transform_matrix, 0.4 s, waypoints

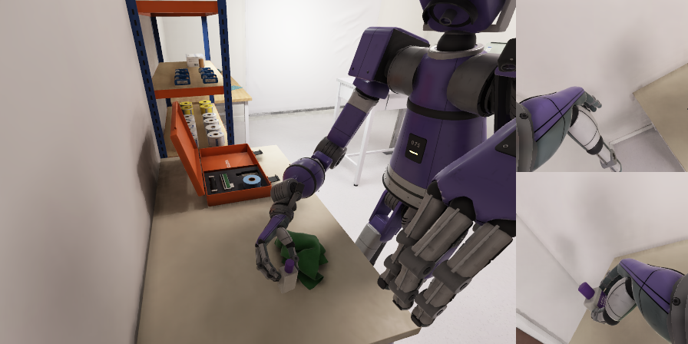R 471 81 104, -4 90 -44, 100 4 -1, 31, tips 15 22 124, 21 68 126, 4 69 125, -12 68 122. L 461 345 412, 0 0 -100, -100 0 0, 96, tips 15 12 123, 21 -106 124, 4 -106 125, -13 -107 122. Base. Camera 675 431 599, -32 -80 -50, -93 38 -1
right matrix: -0.013 0.999 -0.038 0.471 0.440 0.040 0.897 0.081 0.898 -0.005 -0.441 0.104; gripper: 0.031; thumb: 0.015 0.022 0.124; index: 0.021 0.068 0.126; middle: 0.004 0.069 0.125; ring: -0.012 0.068 0.122
left matrix: -0.003 -1.000 -0.001 0.461 -1.000 0.003 -0.002 0.345 0.002 0.001 -1.000 0.412; gripper: 0.096; thumb: 0.015 0.012 0.123; index: 0.021 -0.106 0.124; middle: 0.004 -0.106 0.125; ring: -0.013 -0.107 0.122
base: 0.000 0.000 0.000

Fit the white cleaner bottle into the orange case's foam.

right matrix: 0.096 0.980 0.175 0.453 0.594 -0.197 0.780 0.012 0.798 0.029 -0.601 0.114; gripper: 0.016; thumb: 0.016 0.035 0.121; index: 0.021 0.061 0.124; middle: 0.004 0.064 0.124; ring: -0.012 0.066 0.122
left matrix: 0.000 -1.000 -0.001 0.462 -1.000 0.000 0.000 0.346 0.000 0.001 -1.000 0.413
